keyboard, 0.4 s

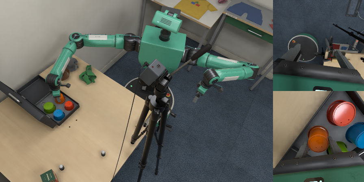R -439 1355 871, 0 100 1, 26 1 -96, 59. L 547 1127 800, 0 100 1, -64 0 -77, 110. Base. Camera 1418, 9 81 58, 99 -11 0

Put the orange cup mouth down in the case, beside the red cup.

R> f7 e1 l1 x2
